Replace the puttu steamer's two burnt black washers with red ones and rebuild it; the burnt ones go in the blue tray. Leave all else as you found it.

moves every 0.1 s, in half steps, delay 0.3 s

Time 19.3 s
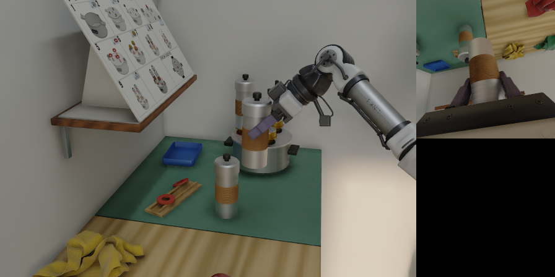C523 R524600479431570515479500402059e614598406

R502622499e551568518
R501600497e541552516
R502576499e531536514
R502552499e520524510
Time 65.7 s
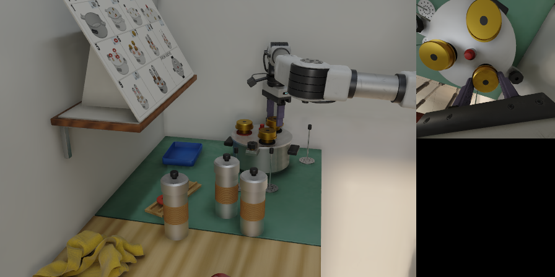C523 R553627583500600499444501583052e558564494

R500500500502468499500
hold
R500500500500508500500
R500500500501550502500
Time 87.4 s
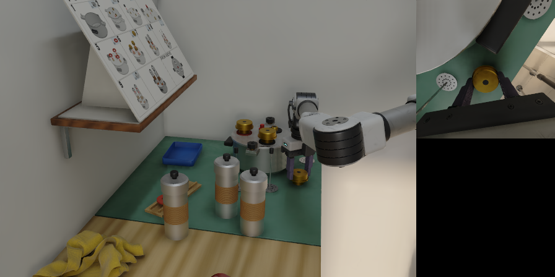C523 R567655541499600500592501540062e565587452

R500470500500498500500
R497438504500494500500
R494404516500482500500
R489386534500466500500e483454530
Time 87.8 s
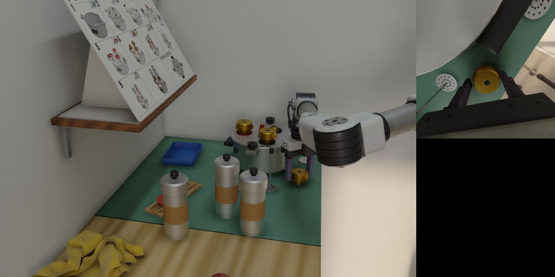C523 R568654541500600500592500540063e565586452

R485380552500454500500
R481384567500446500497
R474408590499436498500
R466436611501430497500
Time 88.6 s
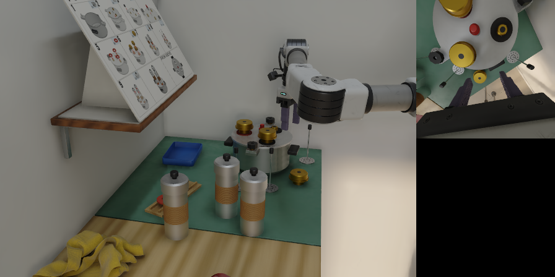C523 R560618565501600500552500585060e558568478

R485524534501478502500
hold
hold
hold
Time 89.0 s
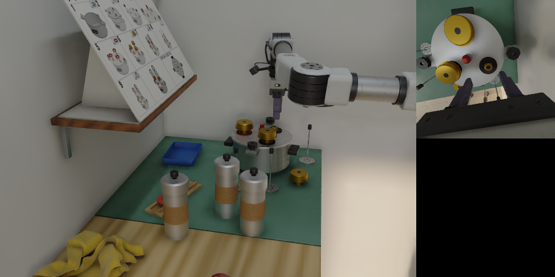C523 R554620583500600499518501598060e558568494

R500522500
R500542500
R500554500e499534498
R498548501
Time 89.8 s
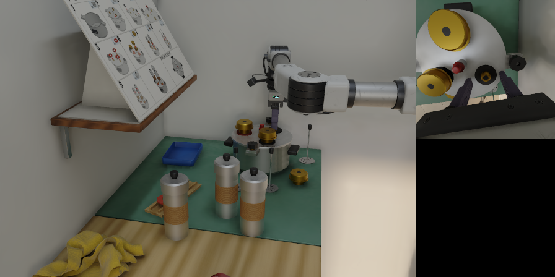C523 R553631583500600500517500599060e558574494

hold
R500502500500500500460
R500502500502500499460
R500502500502500499460
hold
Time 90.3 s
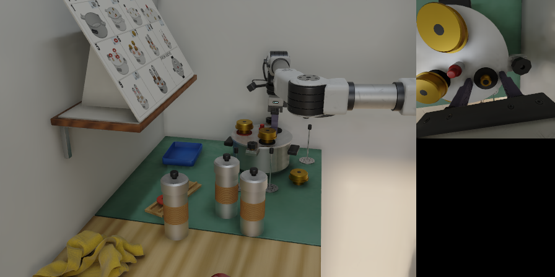C523 R553634583500600499517501599060e558575494

R499504503500500500460
R499504503500500500490
R501498502500500500490
R500488500502500499490
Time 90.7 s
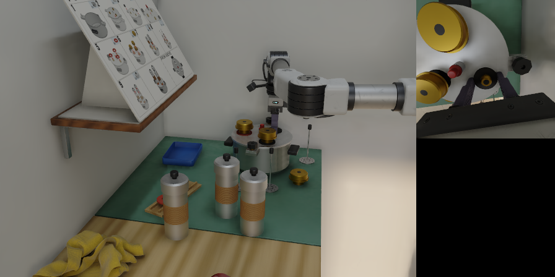C523 R553633583500600499517501599050e558575494

R500478500
R500474500
R500480500
hold
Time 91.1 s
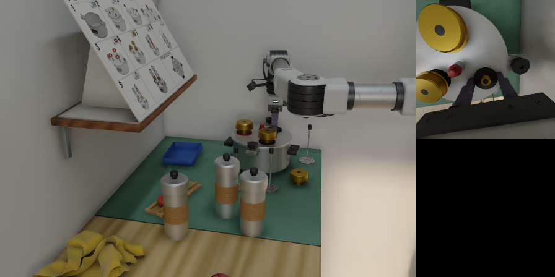C523 R553631583500600500517500599050e558574493

hold
R500500500
hold
hold
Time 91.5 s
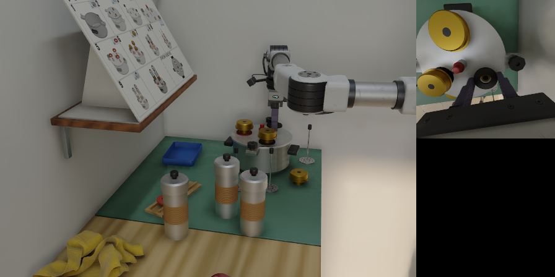C523 R553629583500600500517500599050e558572493

hold
R494470501502500504500
R482440504503500505500
R445430511509500514500
R405446519513500518500
R374470524516500524500
R364488527517500527500
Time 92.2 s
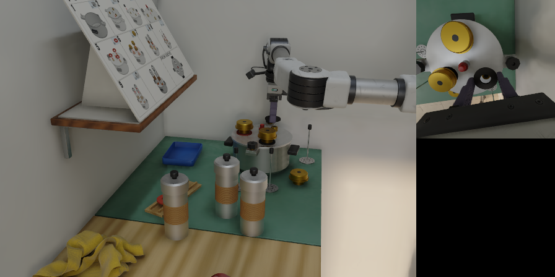C523 R549620584496600503517498598050e558567493

R360498527518500529500
R360504527518500529500
R364518527518500529500
R369534527517500527500
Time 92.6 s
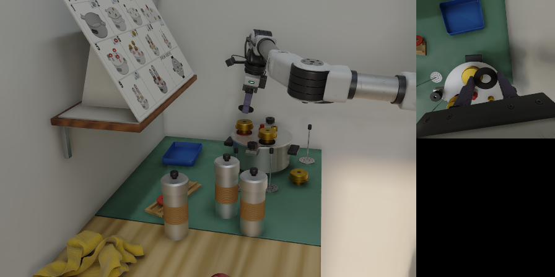C523 R522616589479597513518490598050e558566495

R376556523516500525500
R389574522516500524500
R405590519514500520500
R419596516512500516500
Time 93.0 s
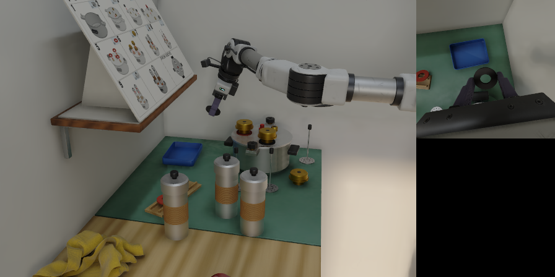C523 R496622594463590524521483596050e558571500

R439586511509500514500
R459564506505500511500
R480534505503500507500
R493514503
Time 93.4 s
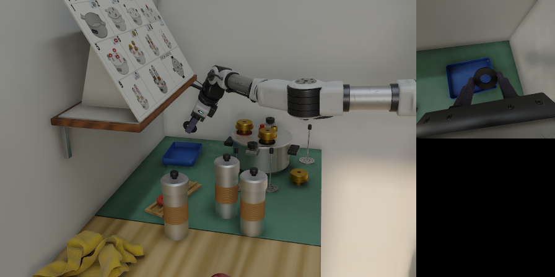C523 R479640597453583531523478595050e560582507

R501504502
hold
hold
R498520496
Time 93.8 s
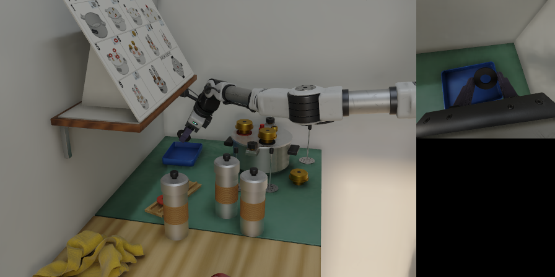C523 R477644597451581532524477594050e561585509

R497538495
R497550495
R499544498
R500534500
R500522500
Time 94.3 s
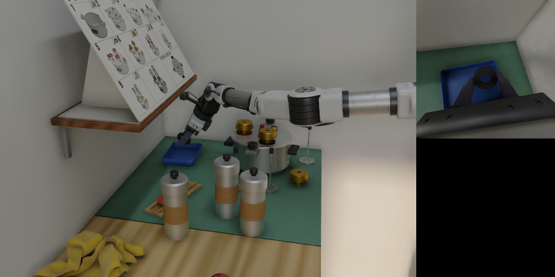C523 R476650597451581532524477594050e562588509

hold
R500504500
hold
hold
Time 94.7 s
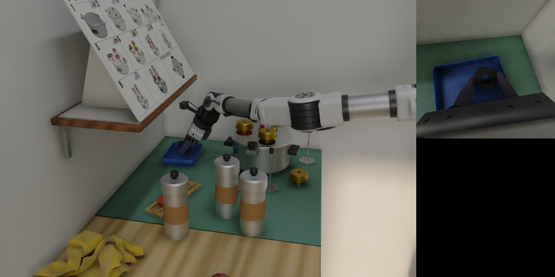C523 R476655597451581532524477594050e563591510

R500500500500500500510
R500500500500500500507
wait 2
R500484500
R501456497
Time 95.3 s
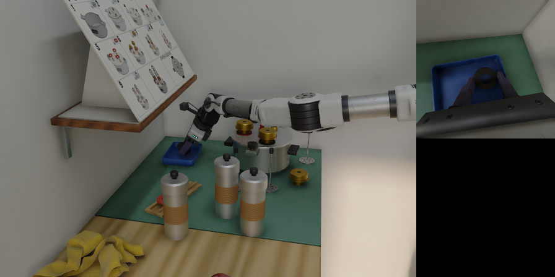C523 R476655597451581532524477594060e563591510

R511434481497502499500
R530428452492506497500
R547444422487510495505
R560472398484514494500
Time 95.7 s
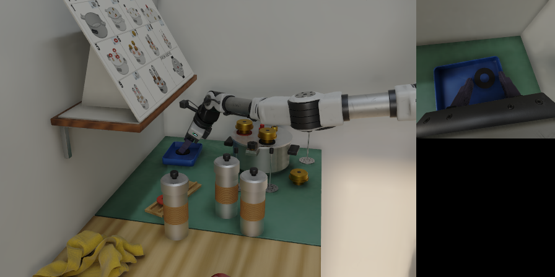C523 R476650596451581532524477594057e561587507

R560496383481516493500
R548504373480518492500
R521504371480518490500
R489504370481518489500
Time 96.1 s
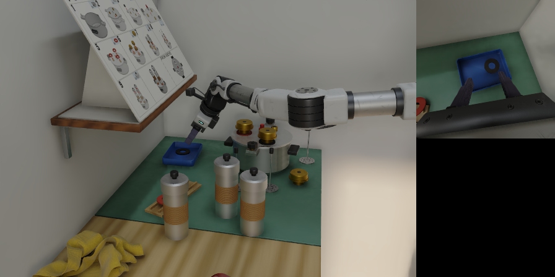C523 R488641577456585527532486594057e558581483

R463506376482518491500
R448508381484518490500
R450514400488516493500
R462522425490512494500
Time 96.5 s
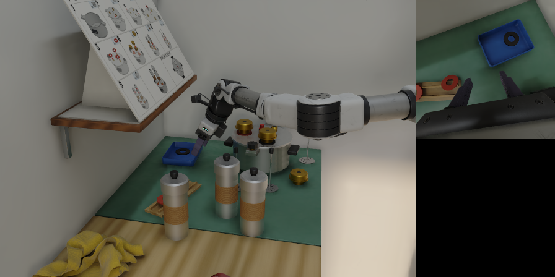C523 R489641554463590522541494591062e560578466

R479524455
R491514480497502499500
R497504495498500501500
hold
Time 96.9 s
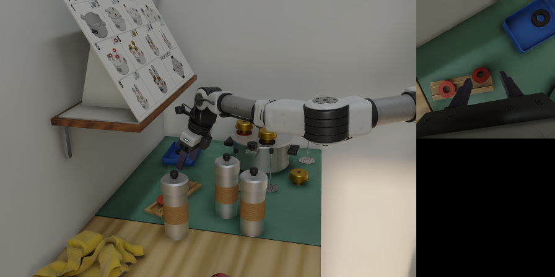C523 R480644536470594518550499587062e561580462

hold
hold
R495522503
R487542506
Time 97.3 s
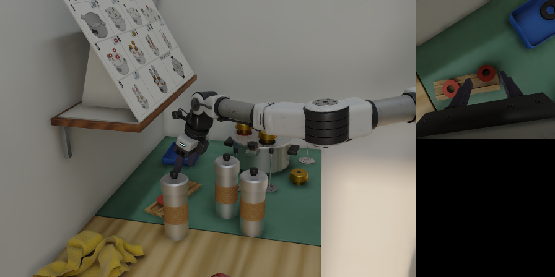C523 R479645535470594517550500586062e561580462

R486554507
R486544509
R489534505
R491522504
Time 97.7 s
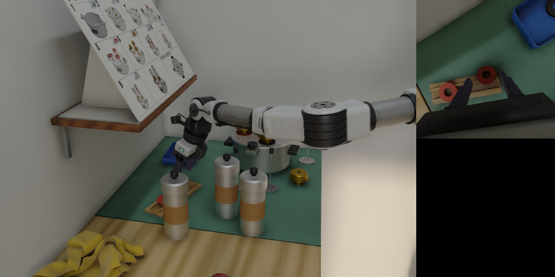C523 R478652536470594517550500586062e560583465

R496514502
hold
R500500500
R500498500500500500460
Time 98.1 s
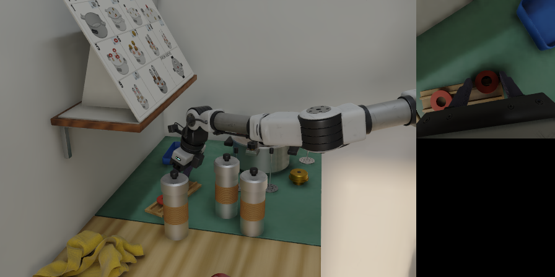C523 R476657536470594517550500586062e560586468

R500498500500500500460
R500500500500500500460
hold
R500500500500500500460
R500500500500500500490
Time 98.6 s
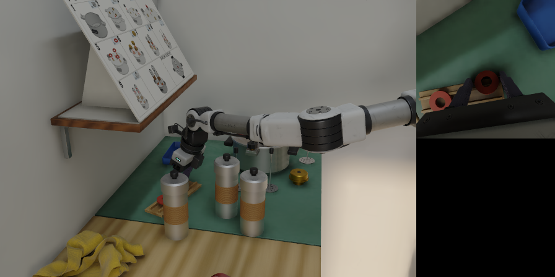C523 R476657536470594517550500586048e560586468

R500500500500500500490
R500492500500500500490
R500482500
R500474500
R500476500
R500484500
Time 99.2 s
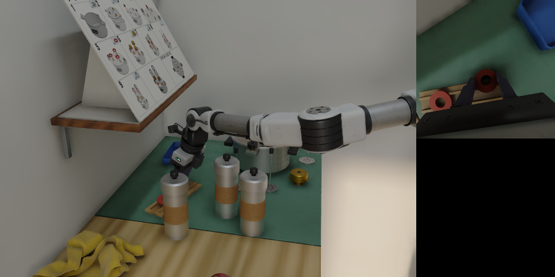C523 R476656537470594517550500586047e560585468

hold
hold
hold
R531494494
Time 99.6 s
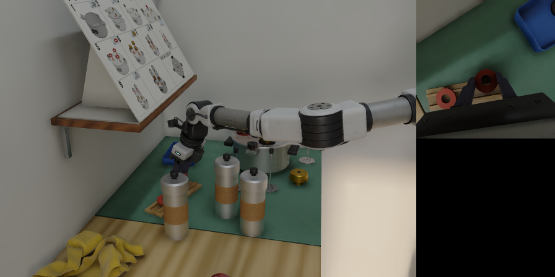C523 R476652536470594517550500586047e560583467

R561482489
R586456490502498504500
R593434500503498505500e524466424
R587410516502496510500e517456448
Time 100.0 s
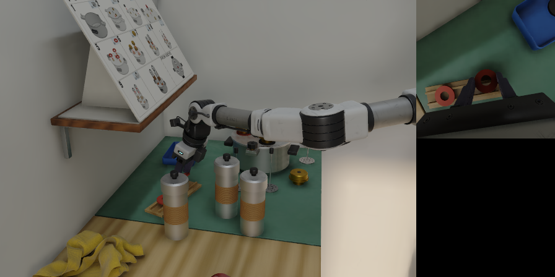C523 R482651536470594517550500586047e561582461

R575396527504496509500
R569392538505496511500
R573400543506494513500
R584414551507494514500
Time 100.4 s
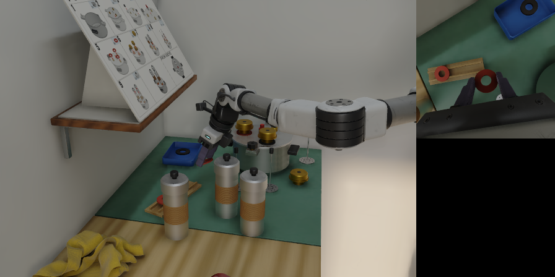C523 R498634538463591519548501588047e565573449

R594432557507494514500
R603456564507494514500
R609474566507494514500
R611490567508494516500
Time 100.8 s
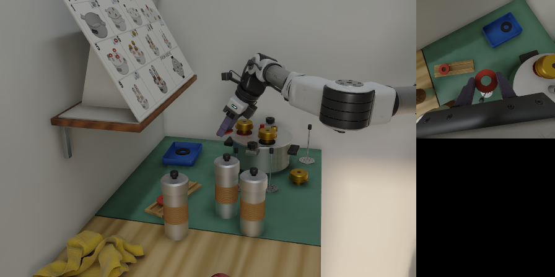C523 R515616548454586521544502590047e566564449

R611496567508494516500
R611504567508494516500
R611512567509494514500
R608528564509494514500
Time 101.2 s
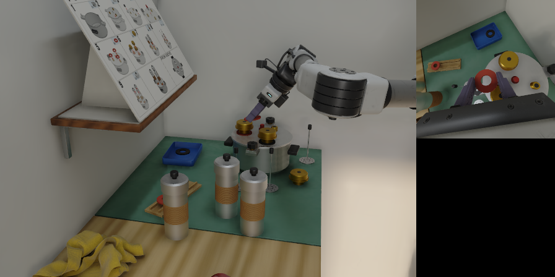C523 R537612561443579523540502592047e562561458

R599538559509494514500
R577538545506496513500
R555532532503498507500
R527520516
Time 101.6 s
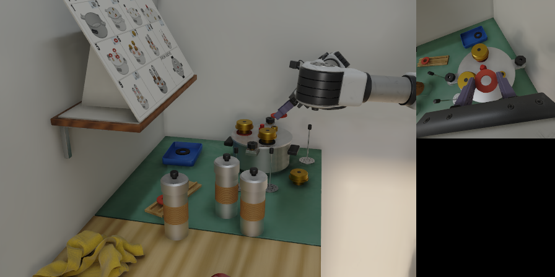C523 R558617574434571525536500593047e558564479

R510508506
R500502500500500500500
hold
hold
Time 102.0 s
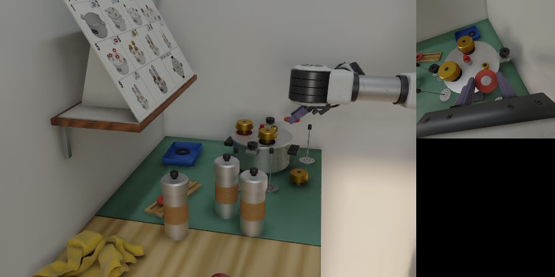C523 R566621579431568526535500594047e558567489

R483504506
R465510514
R453514518
R453514518
R457512516
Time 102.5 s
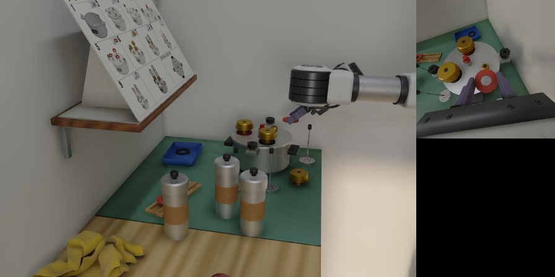C523 R562622580431568526535500594047e558567488

R462514514
R476520509e500506500
R489524505e501504506
R498522501
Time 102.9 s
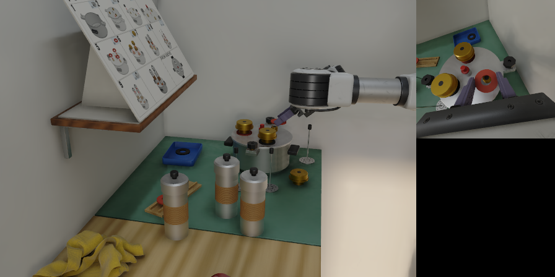C523 R553626583432568526535500594047e557569487

R500518500
R500518500
R498516501
R500510500
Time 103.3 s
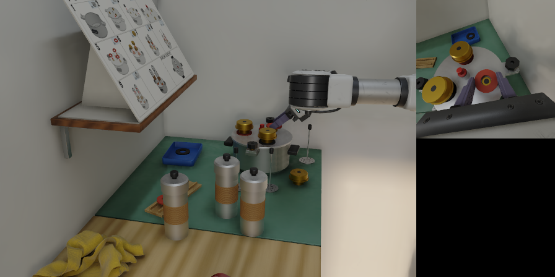C523 R552629584431568526535500594047e557570488

hold
R500502500
hold
hold
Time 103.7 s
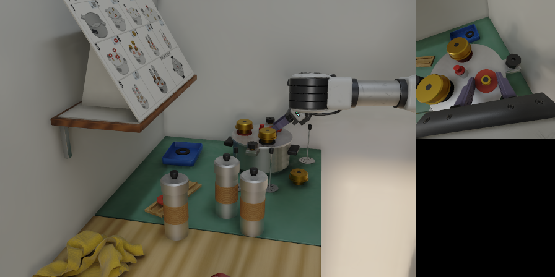C523 R552631584431568526535500594047e557571488

R500502500500500500513
hold
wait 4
R509492496
R530472488
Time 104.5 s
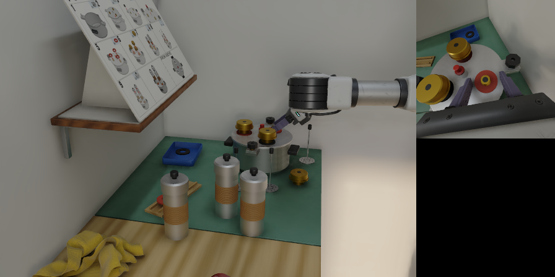C523 R552631584431568526535500594060e557571488

R540450472493506494500
R535440452479516483500
R522452434466524476506
R518476421462532471500
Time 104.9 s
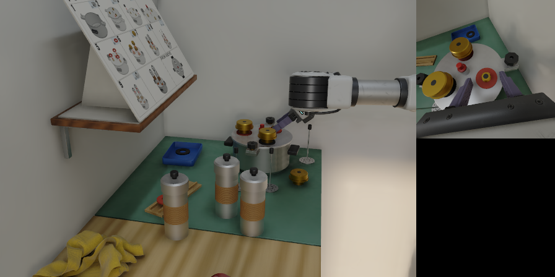C523 R557627581432569526536501593060e557568487

R517498414460536468500
R518510412464538466500
R517522414466538465500
R517538419469540464500
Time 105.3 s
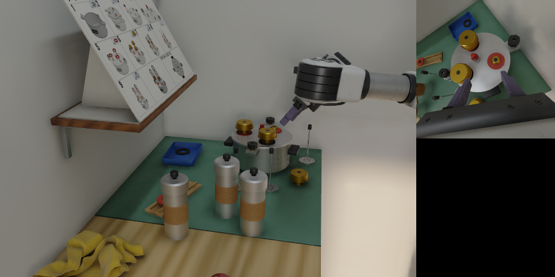C523 R561621566451585518556514582066e559560472

R516560426473540462500
R516582435476540463500
R513588447480536467500
R510576460487530473500
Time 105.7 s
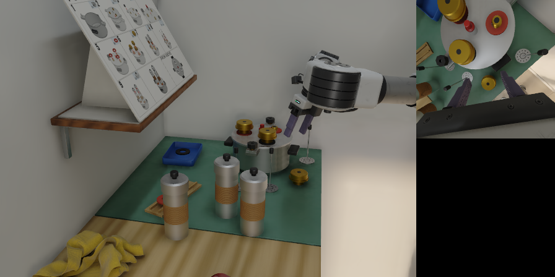C523 R565628550478597508579512560066e563561457

R506550475491520482500
R503524488496510491500
hold
hold
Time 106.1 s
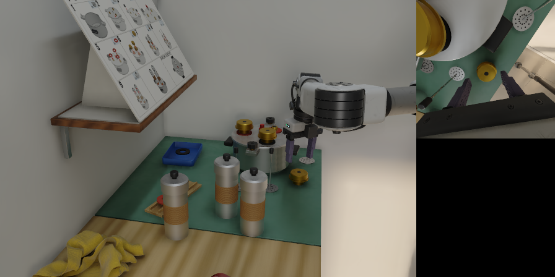C523 R567643541499600501591501541066e564569452

hold
R498516501
R499534503
R501544502
R501540502
